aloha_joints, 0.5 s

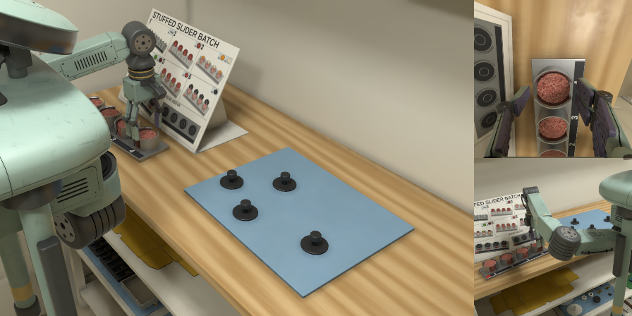R joints -102 105 71 110 70 102 72, 534 303 66, 0 0 -100, -99 -11 0, 72. Torso joints 585. Base. Camera -61 -776 757, 54 64 -54, 77 -64 2
[-1.785, 1.825, 1.243, 1.921, 1.214, 1.779, 1.250, 0.60, 0.585, 0.000, 0.000, 0.000]

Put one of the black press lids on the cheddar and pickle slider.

[-1.681, 1.890, 1.198, 1.999, 1.121, 1.757, 1.044, 0.35, 0.585, 0.000, 0.000, 0.000]
